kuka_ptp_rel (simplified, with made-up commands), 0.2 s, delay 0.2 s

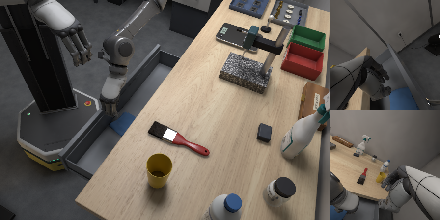R joints 99 19 -70 91 -123 70 -109, 554 231 1179, 12 13 -98, 86 48 17, 32, tips 15 27 134, 25 75 135, 6 75 135, -11 75 131. L joints 32 75 -69 123 29 -38 39, 529 308 891, 4 10 -99, -79 61 3, 18, tips 16 -33 134, 25 -67 135, 6 -67 135, -11 -66 132. Torso joints 815. Camera 1122 248 1618, -57 27 -78, 32 94 9

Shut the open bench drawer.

R: PTP_REL {A1 -0.08, A2 -0.02, A3 -0.05, A4 -0.06, A5 -0.05, A6 -0.09, A7 -0.04}
L: PTP_REL {A1 -10.45, A2 -8.11, A3 5.56, A4 1.26, A5 -18.21, A6 -5.54, A7 9.44}
L: GRIP(7.1)
L: SET_thumb({thumb_x 0.3, thumb_y -1.5, thumb_z 1.0})
L: SET_index({index_x 0.0, index_y 3.0, index_z 0.1})
L: SET_middle({middle_x 0.0, middle_y 3.0, middle_z 0.1})
L: SET_ring({ring_x 0.0, ring_y 4.0, ring_z -0.9})
